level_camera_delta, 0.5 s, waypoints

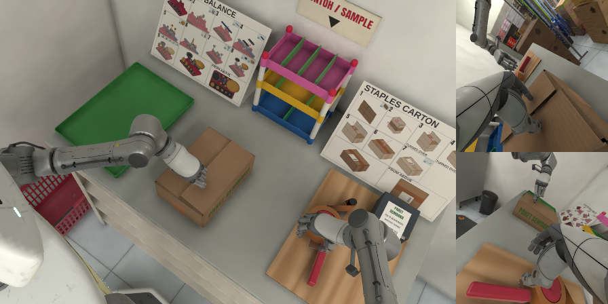R 307 1090 357, -9 100 2, -75 -8 66, 50, tips 13 16 134, 25 82 135, 7 83 135, -11 85 131. L -33 1081 539, 25 95 21, -79 8 61, 30, tips 13 -19 134, 16 -83 135, 7 -47 80, -11 -43 71. Base. Camera 2024, 6 86 51, 100 -6 0

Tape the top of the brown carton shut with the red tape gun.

R533523453499477490499t500501500i500501500m500500500r500500500 L500506501500500500503t500502500i501497500m500500500r500499500 B500500500
